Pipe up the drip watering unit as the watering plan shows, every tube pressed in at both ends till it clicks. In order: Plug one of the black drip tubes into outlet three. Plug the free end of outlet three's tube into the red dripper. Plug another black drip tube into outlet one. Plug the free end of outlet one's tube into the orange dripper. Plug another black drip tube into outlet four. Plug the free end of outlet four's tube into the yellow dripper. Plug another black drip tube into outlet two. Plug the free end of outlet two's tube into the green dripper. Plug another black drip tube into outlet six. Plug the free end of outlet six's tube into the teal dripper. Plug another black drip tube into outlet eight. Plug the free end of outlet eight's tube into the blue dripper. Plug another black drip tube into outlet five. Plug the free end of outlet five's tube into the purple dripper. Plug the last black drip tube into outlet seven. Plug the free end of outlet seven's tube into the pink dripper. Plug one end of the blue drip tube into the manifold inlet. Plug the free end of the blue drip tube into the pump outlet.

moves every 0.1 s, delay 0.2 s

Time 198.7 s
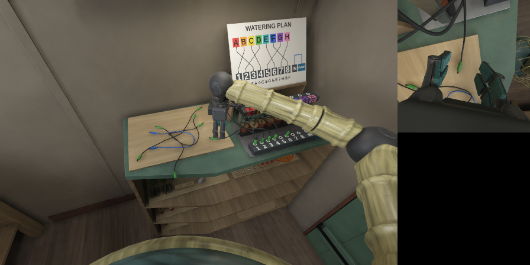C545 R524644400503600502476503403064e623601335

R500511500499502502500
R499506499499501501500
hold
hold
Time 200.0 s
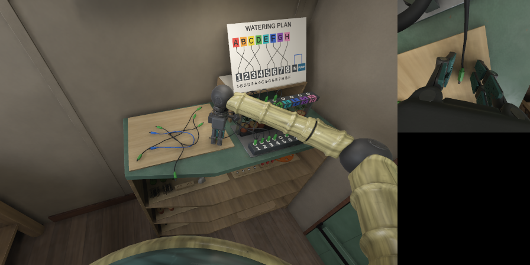C545 R524656401500600501472501404045e623608334

R500502500500500500490
R500502499500500500490
R500502499499500500466
hold
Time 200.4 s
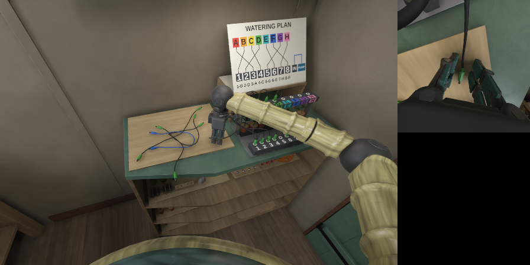C545 R524656401500600501472501404031e624608334

hold
hold
hold
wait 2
R501487500502497498500e501495501
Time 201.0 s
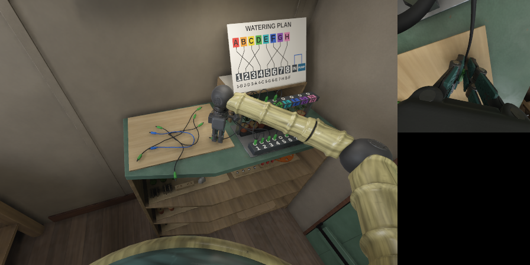C545 R524656401500600500472500404011e624608334

R504471500505493496500e503485502
R509459495508490495500
R514457488509489493500
R518461481510488492500
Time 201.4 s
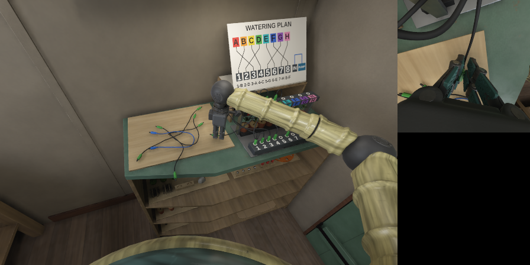C545 R526645400504600508481509402011e626602333

R520466477510487491500
R520469475509487491500e523479486
R520471474509488491500
R521472474510488491500
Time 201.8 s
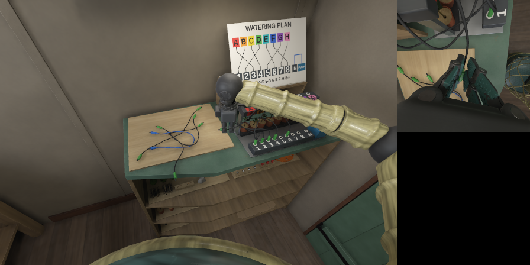C545 R535628389515595527504527404011e636590328

R522472475510488491500
R523474479509488490500
R525477485509488490500
R528480492509489490500e523487476
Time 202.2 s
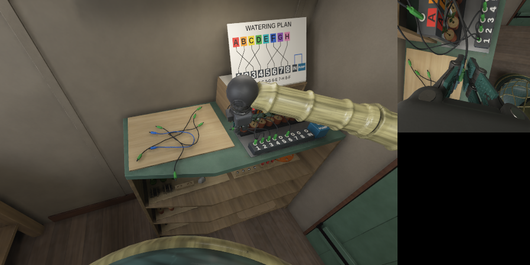C545 R544617380520588543524538411011e647581320

R531482498509489489500
R533485504510489489500
R533487510510490488500
R535489514510490488500
